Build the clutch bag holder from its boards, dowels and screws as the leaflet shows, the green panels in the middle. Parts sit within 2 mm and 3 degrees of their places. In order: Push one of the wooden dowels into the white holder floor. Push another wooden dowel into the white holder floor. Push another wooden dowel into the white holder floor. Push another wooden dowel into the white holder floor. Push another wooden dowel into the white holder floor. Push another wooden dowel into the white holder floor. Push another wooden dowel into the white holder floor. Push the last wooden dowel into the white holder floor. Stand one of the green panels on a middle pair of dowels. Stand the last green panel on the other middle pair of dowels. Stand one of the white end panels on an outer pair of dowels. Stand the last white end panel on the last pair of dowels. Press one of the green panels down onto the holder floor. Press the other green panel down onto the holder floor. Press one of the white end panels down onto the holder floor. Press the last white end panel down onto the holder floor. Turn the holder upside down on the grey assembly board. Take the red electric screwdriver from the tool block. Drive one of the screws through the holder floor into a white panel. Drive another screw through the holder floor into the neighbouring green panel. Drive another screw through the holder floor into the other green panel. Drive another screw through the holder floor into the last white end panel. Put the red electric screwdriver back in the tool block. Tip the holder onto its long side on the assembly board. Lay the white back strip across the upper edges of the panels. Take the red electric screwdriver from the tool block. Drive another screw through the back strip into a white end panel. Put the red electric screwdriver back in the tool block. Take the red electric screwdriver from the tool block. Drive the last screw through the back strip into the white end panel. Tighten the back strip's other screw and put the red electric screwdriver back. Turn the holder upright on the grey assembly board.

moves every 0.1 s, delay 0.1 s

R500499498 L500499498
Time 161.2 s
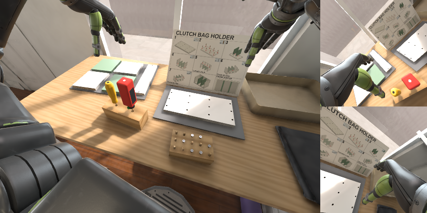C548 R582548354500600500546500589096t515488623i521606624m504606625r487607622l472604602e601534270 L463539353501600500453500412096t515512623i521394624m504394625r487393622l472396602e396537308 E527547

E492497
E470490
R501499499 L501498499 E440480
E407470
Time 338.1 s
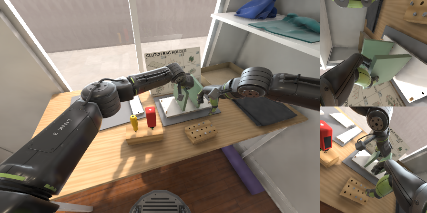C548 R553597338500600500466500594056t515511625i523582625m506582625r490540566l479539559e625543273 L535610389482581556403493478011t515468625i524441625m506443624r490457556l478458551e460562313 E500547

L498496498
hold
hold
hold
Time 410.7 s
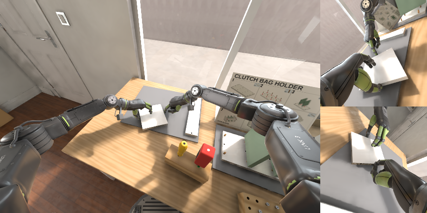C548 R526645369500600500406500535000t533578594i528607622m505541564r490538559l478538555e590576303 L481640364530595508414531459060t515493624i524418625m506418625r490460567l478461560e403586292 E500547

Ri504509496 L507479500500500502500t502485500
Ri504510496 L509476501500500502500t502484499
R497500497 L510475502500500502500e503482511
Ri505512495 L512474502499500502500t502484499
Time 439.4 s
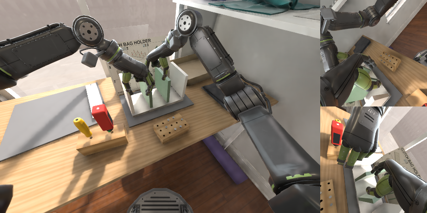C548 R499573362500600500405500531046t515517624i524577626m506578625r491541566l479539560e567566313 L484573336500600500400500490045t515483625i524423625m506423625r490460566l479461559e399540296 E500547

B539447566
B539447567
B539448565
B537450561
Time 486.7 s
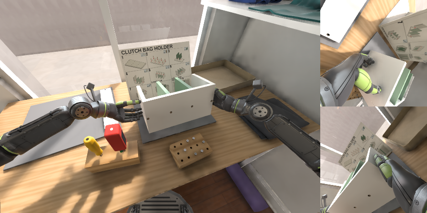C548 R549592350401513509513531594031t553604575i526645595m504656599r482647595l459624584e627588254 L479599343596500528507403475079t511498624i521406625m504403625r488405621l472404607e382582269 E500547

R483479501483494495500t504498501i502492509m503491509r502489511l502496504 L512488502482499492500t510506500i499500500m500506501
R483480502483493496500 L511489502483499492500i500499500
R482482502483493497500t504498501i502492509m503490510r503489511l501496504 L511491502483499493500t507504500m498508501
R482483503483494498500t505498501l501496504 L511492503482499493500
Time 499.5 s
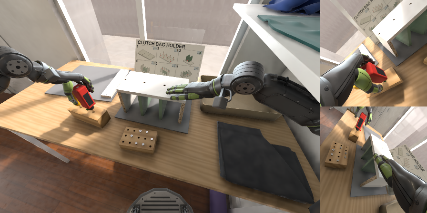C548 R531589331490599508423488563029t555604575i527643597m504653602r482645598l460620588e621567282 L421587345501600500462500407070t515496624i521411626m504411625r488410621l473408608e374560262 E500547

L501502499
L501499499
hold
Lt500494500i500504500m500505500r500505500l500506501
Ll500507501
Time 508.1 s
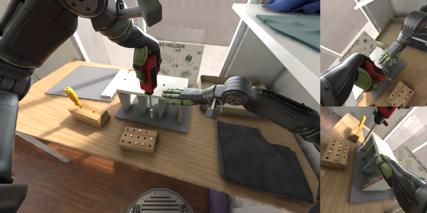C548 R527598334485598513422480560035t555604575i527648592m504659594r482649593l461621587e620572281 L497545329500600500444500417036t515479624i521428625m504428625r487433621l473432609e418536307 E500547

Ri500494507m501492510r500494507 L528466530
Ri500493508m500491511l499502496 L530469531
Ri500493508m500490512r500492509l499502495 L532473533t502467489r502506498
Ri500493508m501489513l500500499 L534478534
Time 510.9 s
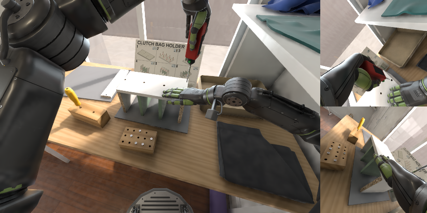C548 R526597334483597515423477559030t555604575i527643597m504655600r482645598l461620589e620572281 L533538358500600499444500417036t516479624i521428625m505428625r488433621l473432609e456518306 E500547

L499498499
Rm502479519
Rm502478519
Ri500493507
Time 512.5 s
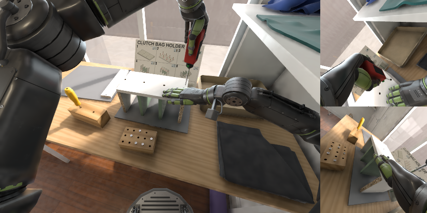C548 R526597334483597515423477560030t555604575i527643597m504654601r483645598l460621588e620572280 L533542358500600499444499417035t516479624i521428625m504428625r488433621l473432609e454519307 E500547

L499500500
Ri499494506m502474521
Rr501496504 L498500500
Rm501474522
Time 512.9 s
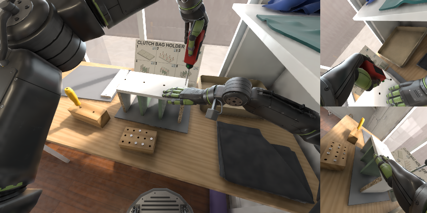C548 R526597334483597515423477560030t555604575i527643597m504654601r483644598l460621588e620572280 L533543358500600499444499417035t516479624i521428625m504428625r488433621l473432609e454519307 E500547

Rr500497504
Rm502473522l500502497 L499499500
Rm502473522l500499501 L499500500
Rr501495505l500502497 L498500500
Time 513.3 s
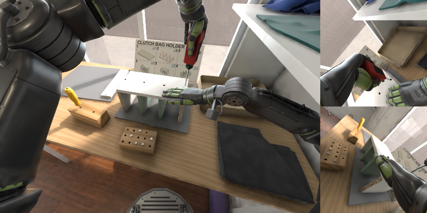C548 R526597334483597515423477559030t555604575i527643597m504654601r482645598l461620589e620572281 L533544358500600499444499417035t516479624i521428625m504428625r488433621l473432609e454519307 E500547

Rm502472522r501496505 L498500501
Rr501496505
Rm502472522 L499500500
hold
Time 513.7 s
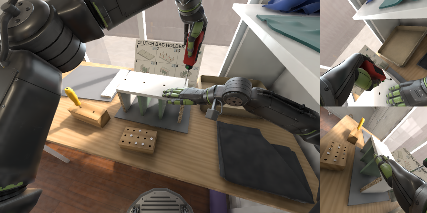C548 R526597334483597515423477559030t555604575i526643597m504654601r482644598l461620588e620572280 L533544359500600499444499417035t516479624i521428625m504428625r488433621l473432609e454520307 E500547

Ri500495505m502472522r501496504 L498500500
Rr501497503
L499500500
L499500500
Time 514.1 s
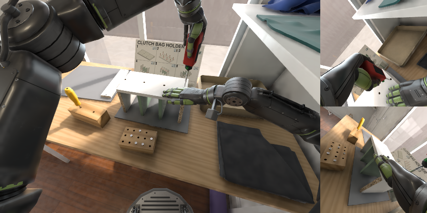C548 R526597334483597515423477559030t555604575i527643597m504654601r482644598l461621588e620572280 L533545359500600499444499417035t516479624i521428625m504428625r488433621l473432609e453520307 E500547

hold
Rm502471522 L498499500
Ri500496505
L499500500
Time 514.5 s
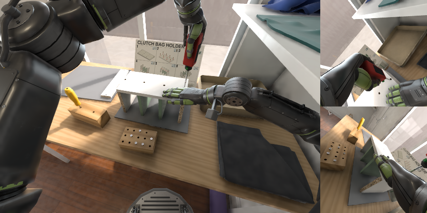C548 R526597334483597515423477560030t555604575i527643597m504654601r483644598l461621588e620572280 L532545359500600499444499417035t516479624i521428625m504428625r488433621l473432609e453520308 E500547

R502518496491500491500m502471523 L499500500
Ri500496504 L499500500
Ri500497504m502472523r500497503
L498500500
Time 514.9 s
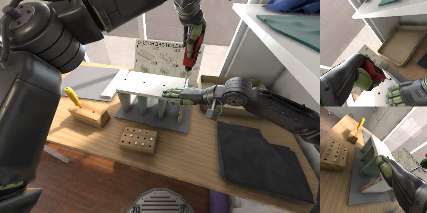C548 R526597334483597515423477559030t555604575i527644597m504654601r483645598l461621588e620572281 L532546359500600499444499417035t516479624i521428625m504428625r488433621l473432609e453521308 E500547

Ri500497503m502471523r500497503 L498500500
Ri500496504r500497503
Ri499495505 L499500500
Ri500496504m502470523
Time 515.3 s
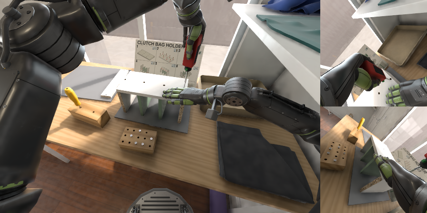C548 R526597334483597515423477559030t555604575i527643598m504654601r482644598l461621588e620572281 L532546359500600499444499417035t516479624i521428625m504428625r488433621l473432609e453521308 E500547

R502518497i500497503r500497503 L498500500
hold
Ri500497502r501497503 L498500501
Ri500497501
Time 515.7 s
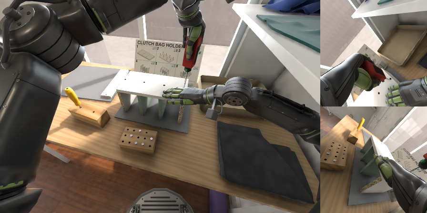C548 R526597334483597515423477559029t555604575i527643598m504653602r482644598l461621588e620572281 L532547359500600499444499417035t516479624i521428625m504428625r488433621l473432609e452521308 E500547

Ri500498500r501497503 L499500500
Ri500499500 L499500500
Ri500499500r500497504l500499501
Ri500500499l499502497 L498500500
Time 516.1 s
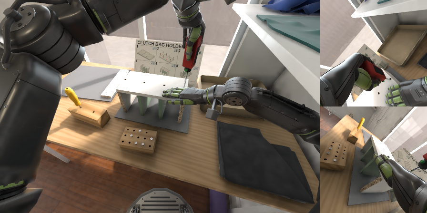C548 R526597334483597515423477559030t555604575i527643596m505654601r483644598l461620589e620572281 L532547359500600499444500417035t516479624i521428625m504428625r488433621l473432609e452521308 E500547

Rm502470523r500497504 L498501500
Ri500501498r500498503
Ri499498503 L499502501
Ri500499502
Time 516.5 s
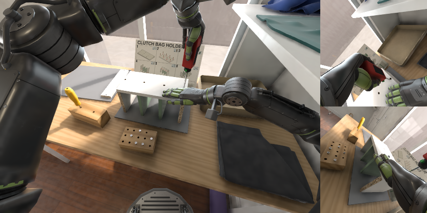C548 R526597334483597515423478560031t555604575i527644594m504655600r483646597l460621588e620572281 L532547359500600500444500417035t516479624i521428625m504428625r488433621l473432609e452521308 E500547

Ri500499503r500495506 L498503501
Rm502470524r500494506
Rr500494506 L498504501
Ri500498503r500495505 L499504501499501500500
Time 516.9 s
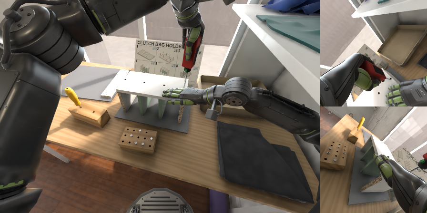C548 R526597334483597515423478560031t555604575i527644596m504655600r482645598l460621588e620572281 L532547359500600500444500417035t516479624i521428625m504428625r488433621l473432609e452522309 E500547

Rr500498502 L499505501
hold
L498506501
Rr500497503
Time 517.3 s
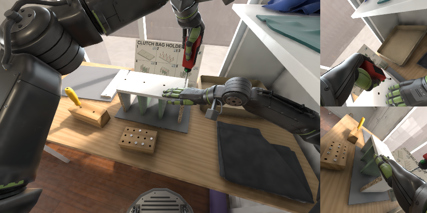C548 R526597334483597515423478560031t555604575i527644596m504655600r482645597l460621588e620572281 L532547359501600499443500418035t516479624i521428625m504428625r488433621l473432609e452522309 E500547

L498507502
hold
L499508502
hold
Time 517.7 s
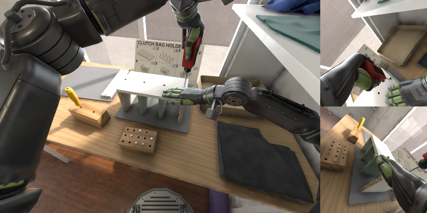C547 R526597335483597515423478560031t555604575i527644596m504655600r482645597l460621588e620572281 L532547359501600499443500418035t516479624i521428625m504428625r488433621l473432609e452522309 E500547

L498509502
hold
Rr500497504 L498510502
Ri500497503
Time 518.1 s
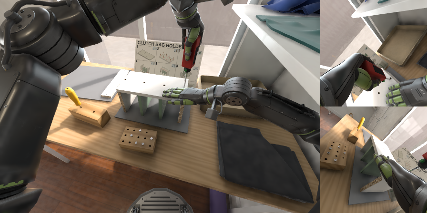C547 R526597335483597515423478560031t555604575i527644596m504655600r482645597l460621588e620572281 L532547360501600500443500418035t516478624i521428625m504428625r488433621l473432609e451522309 E500547

L499511502
Rr500497503
Rm503470524 L498512502t505454479r500505499
Ri500497504
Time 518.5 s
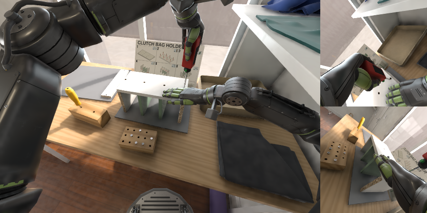C547 R526597335483597515423478560031t555604575i527644596m504655600r482645597l460621588e620572281 L532548360501600500443500418035t516478624i521428625m504428625r488433621l473432609e451522309 E500547

Rl500499501 L499513503
Ri500496504r501496504l500502497 L499513503
Ri500497503 L499514502
Ri500496504 L498514502
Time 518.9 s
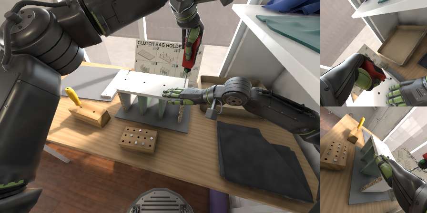C547 R526597335484598515423478560031t555604575i527644596m504655600r482645597l461620589e620572281 L532548360501600500444501417035t518478624i520427625m504428625r488433621l473432609e451522309 E500547

L498515502
hold
Ri501496504r501496505 L499515503
hold
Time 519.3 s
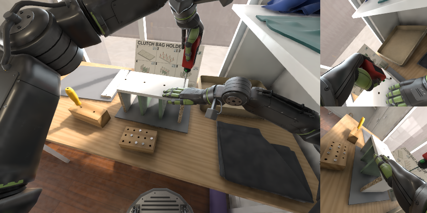C547 R526597335484598515423478560030t555604575i527644596m504655600r482645597l461621588e620572282 L531548360501600500444501417035t518477624i520427625m504428625r488433621l473432609e451522310 E500547

hold
Ri500495505r500496504
hold
Ri500495506
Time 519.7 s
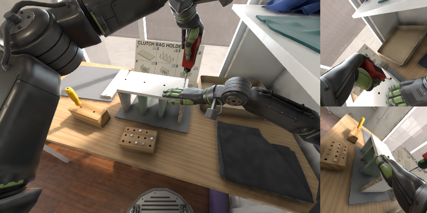C547 R526597335484598515423478560030t555604575i527643596m504655600r482645598l461621588e620572282 L531548360501600500444501417035t519477624i520427625m504428625r488433621l473432609e451523310 E500547

hold
hold
Ri500496505
Rr501497504
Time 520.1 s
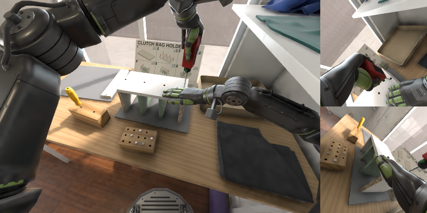C547 R526597335483597515423478560030t555604575i527643597m504654601r482645598l461621588e620572282 L531548360501600500444501417035t519477624i520427625m504428625r488433621l473432609e451522310 E500547

hold
hold
Rr501497503
Rr500498503
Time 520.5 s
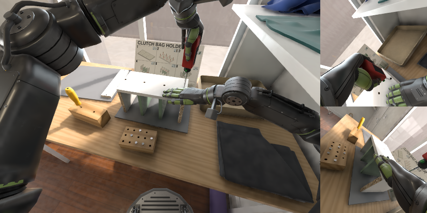C547 R526597335483597515423478560030t555604575i527644597m504654601r482645598l461621588e620572282 L531548360501600500444501417035t519477624i520427625m504428625r488433621l473432609e451523310 E500547

Ri501496504
hold
Rr501496503
Rm503470523r501494506
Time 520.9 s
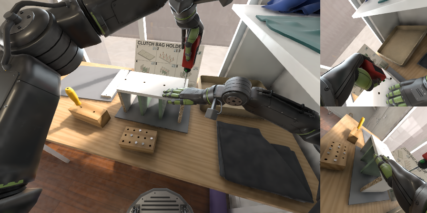C547 R526597335483598515423478560030t555604575i527644597m504655600r482645598l461621588e620572282 L531548360501600500444501417035t519477624i520427625m504428625r488433621l473432609e451523310 E500547

Rr501496504
Rr500497503
hold
hold
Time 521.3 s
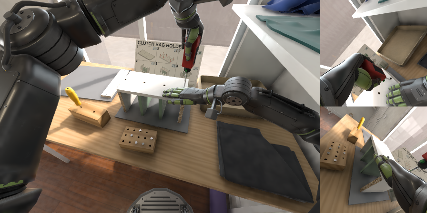C547 R526597335483597515423478560030t555604575i527643597m504654601r482645598l461621588e620572282 L531548360501600500444501417035t519477624i520427625m504428625r488433621l473432609e451522310 E500547

hold
Rm504471523
Ri500496504
L499516502
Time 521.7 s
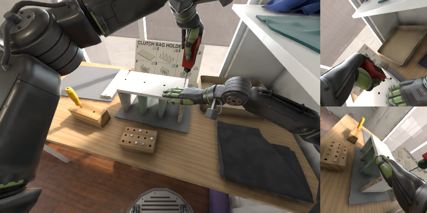C547 R526597335483597515423478560030t555604575i527643597m504654601r482645597l461621588e620572282 L531548360501600500444501417035t519477624i520427625m504428625r488433621l473432609e451522310 E500547

hold
hold
L499516503
hold
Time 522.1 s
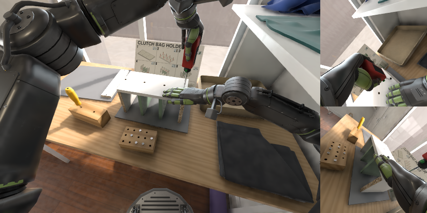C547 R526597335484598515423478560030t555604575i527643597m504654601r482645597l461621588e620572282 L531548360501600500444501417035t519477624i520427625m504428625r488433621l473432609e451523310 E500547

hold
hold
hold
Rr501498503
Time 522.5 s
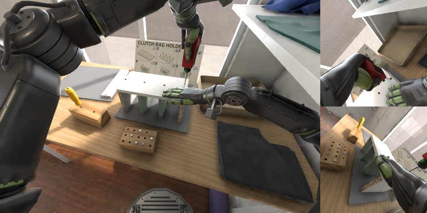C547 R526597335484598515423478560030t555604575i527643597m504654601r482645597l461621588e620572282 L531548360501600500444501417035t519477624i520427625m504428625r488433621l473432609e451523310 E500547

hold
hold
Rl500499501
Rm503471523r500498502l499502497
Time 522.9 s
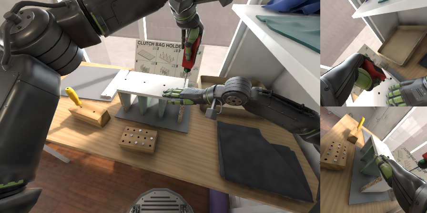C547 R526597335484598515423478560030t555604575i527643597m505654601r483645598l461620589e620572282 L531548360501600500444501417035t519477624i520427625m504428625r488433621l473432609e451523310 E500547

Rr500497503
Rr500498502
hold
Ri500496505
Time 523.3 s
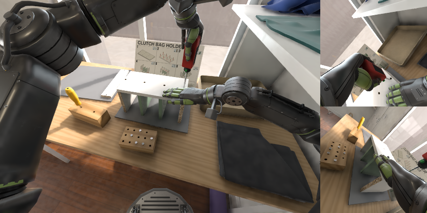C547 R526597335484598515423478560030t555604575i527643597m504654600r482645597l460621588e620572282 L531548360501600500444501417035t519477624i520427625m504428625r488433621l473432609e451523310 E500547

hold
Rr500497503
hold
Ri500496504l500502497
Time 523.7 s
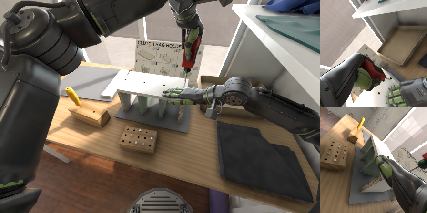C547 R526597335483598515423478560030t555604575i527644597m504654601r482645597l460621588e620572282 L531548360501600500444501417035t519477624i520427625m504428625r488433621l473432609e451523310 E500547

hold
hold
hold
hold
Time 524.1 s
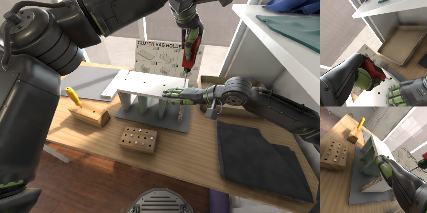C547 R526597335484598515423478560030t555604575i527643597m504654601r482645597l461620588e620572282 L531548360501600500444501417035t519477624i520427625m504428625r488433621l473432609e451523310 E500547

hold
Ri500496505
Rr500498503
hold
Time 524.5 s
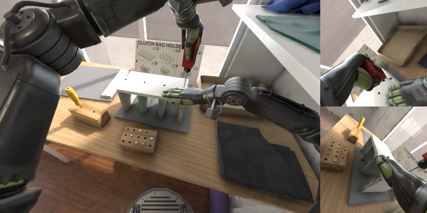C547 R526597335484598515423478560030t555604575i527644597m504654601r482645597l461620588e620572282 L531548360501600500444501417035t519477624i520427625m504428625r488433621l473432609e451523310 E500547

Ri500497504
Ri500496504
Ri500495505
Ri500494506
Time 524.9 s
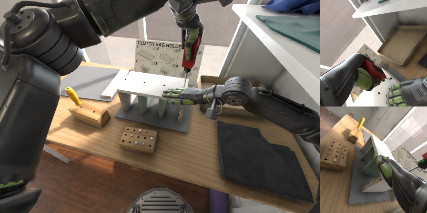C547 R526597335483598515423478560030t555604575i527644597m504654601r482645598l461620588e620572282 L531548360501600500444501417035t519477624i520427625m504428625r488433621l473432609e451523310 E500547

Ri500496504
hold
hold
hold
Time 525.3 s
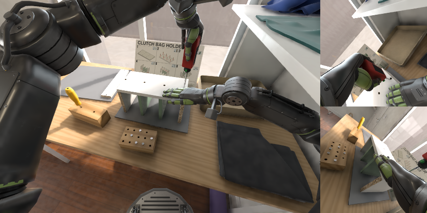C547 R526597335484598515423478560030t555604575i527643597m504654601r482645598l461620588e620572282 L531548360501600500444501417035t519477624i520427625m504428625r488433621l473432609e451523310 E500547

hold
hold
Rr500497502
hold
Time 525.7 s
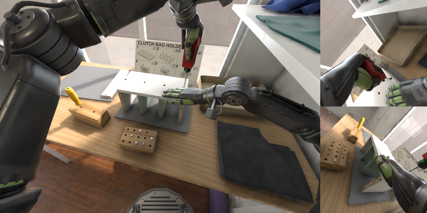C547 R526597335484598515423478560030t555604575i527643597m504654601r482645598l461620588e620572282 L531548360501600500444501417035t519477624i520427625m504428625r488433621l473432609e451523310 E500547

Rr500498501
Rr501497503
Rr500499501
hold
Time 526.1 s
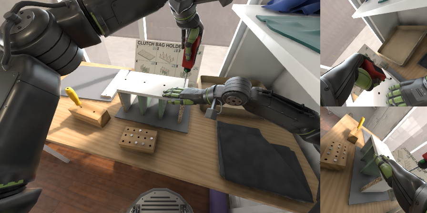C547 R526597335484598515423478560030t555604575i527644597m504654600r482645597l461620588e620572282 L531548360501600500444501417035t519477624i520427625m504428625r488433621l473432609e451523310 E500547

hold
Ri500496505
hold
hold
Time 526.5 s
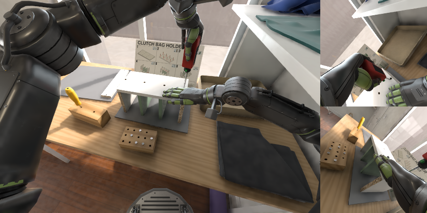C547 R526597335484598515423478560030t555604575i527644597m504655600r482645597l461620588e620572282 L531548360501600500444501417035t519477624i520427625m504428625r488433621l473432609e451523310 E500547

Ri500496504
Ri500497504
Ri500496504r500499502
Ri500497504
